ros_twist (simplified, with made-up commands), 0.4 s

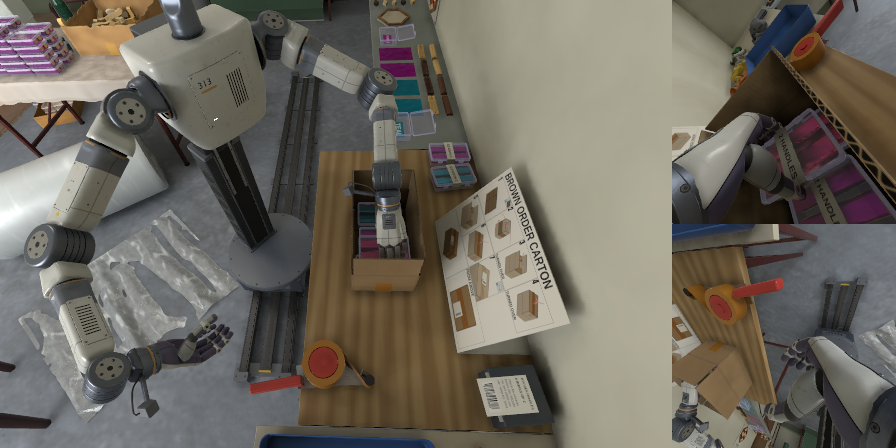R 505 -395 972, 1 100 -2, 12 -2 -99, 70, tips 15 4 124, 21 89 125, 4 89 125, -12 90 122, -27 89 109. L 646 59 905, 8 8 -99, -65 76 1, 87, tips 15 4 125, 21 -98 126, 4 -98 125, -12 -98 122, -27 -93 108. Base. Camera 884 -353 1719, -41 39 -82, 73 68 -5

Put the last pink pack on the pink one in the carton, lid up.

right_twist: {linear: {x: 0.000, y: 0.000, z: 0.000}, angular: {x: 0.00, y: 0.00, z: 0.00}}
right_gripper: {position: 0.070}
right_thumb: {thumb_x: 0.000, thumb_y: 0.000, thumb_z: 0.000}
right_index: {index_x: 0.000, index_y: 0.000, index_z: 0.000}
right_middle: {middle_x: 0.000, middle_y: 0.000, middle_z: 0.000}
right_ring: {ring_x: 0.000, ring_y: 0.000, ring_z: 0.000}
right_little: {little_x: 0.000, little_y: 0.000, little_z: 0.000}
left_twist: {linear: {x: 0.001, y: -0.002, z: -0.037}, angular: {x: 0.00, y: 0.00, z: 0.00}}
left_gripper: {position: 0.072}
left_thumb: {thumb_x: 0.000, thumb_y: 0.000, thumb_z: 0.000}
left_index: {index_x: 0.000, index_y: 0.000, index_z: 0.000}
left_middle: {middle_x: 0.000, middle_y: 0.000, middle_z: 0.000}
left_ring: {ring_x: 0.000, ring_y: 0.000, ring_z: 0.000}
left_little: {little_x: 0.000, little_y: 0.000, little_z: 0.000}
cmd_vel: {linear: {x: 0.000, y: 0.000}, angular: {z: 0.000}}
